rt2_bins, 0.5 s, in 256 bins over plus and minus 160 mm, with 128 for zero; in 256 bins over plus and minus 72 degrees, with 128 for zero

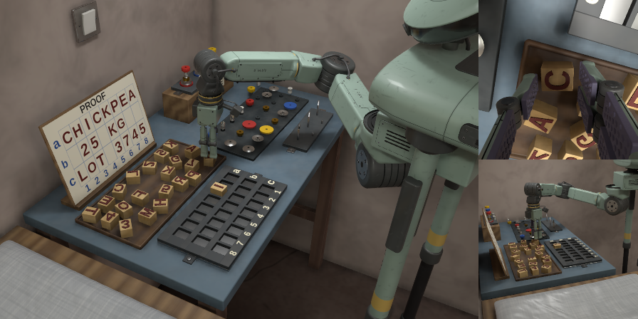R 694 96 64, 0 0 -100, -51 86 0, 40. Base. Camera -145 913 852, 54 -61 -58, -74 -68 2

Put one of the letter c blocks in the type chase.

0 129 128 110 128 128 128 169 128 128 128
